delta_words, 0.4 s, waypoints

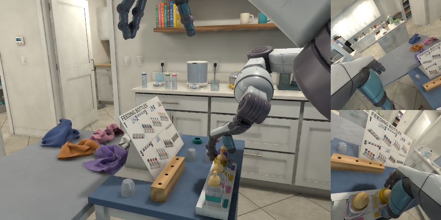R 205 431 894, 1 100 1, -56 0 83, 60, tips 21 17 153, 30 98 155, 5 97 154. L -14 -32 600, 0 100 0, 96 0 -29, 119, tips 22 14 152, 30 -130 154, 6 -130 154. Base. Camera 535, 0 25 97, 100 2 0

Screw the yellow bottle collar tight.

R right 4 near 1 tipnear 1 ccw 49 open 4t500499500i500502500m500503500 L right 1 away 1 tipaway 0 B500500500
